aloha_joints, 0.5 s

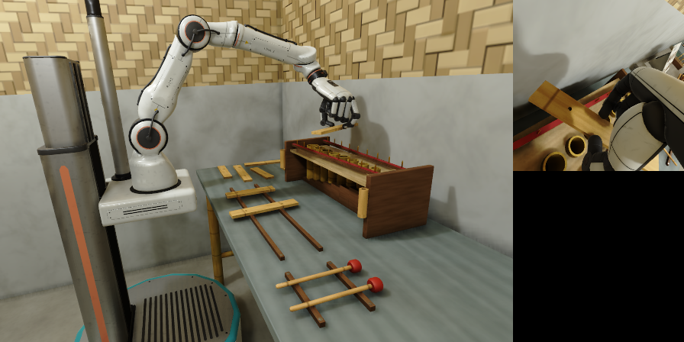R joints -2 24 83 -59 72 60, 725 -92 255, 1 -1 -100, 45 -89 1, 19, tips 24 39 155, 24 94 156, 9 64 89, -14 60 80, -31 60 72. Torso joints 417. Base. Camera 111 -1031 434, 28 91 -29, 95 -31 -4
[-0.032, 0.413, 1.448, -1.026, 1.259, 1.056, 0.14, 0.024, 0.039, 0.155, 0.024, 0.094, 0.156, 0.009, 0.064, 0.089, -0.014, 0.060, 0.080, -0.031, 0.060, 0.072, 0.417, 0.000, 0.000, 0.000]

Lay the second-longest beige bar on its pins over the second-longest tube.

[-0.208, 0.632, 1.145, -1.202, 1.804, 1.253, 0.03, 0.026, 0.060, 0.146, 0.027, 0.075, 0.147, 0.009, 0.064, 0.089, -0.015, 0.060, 0.080, -0.031, 0.060, 0.072, 0.418, 0.000, 0.000, 0.000]
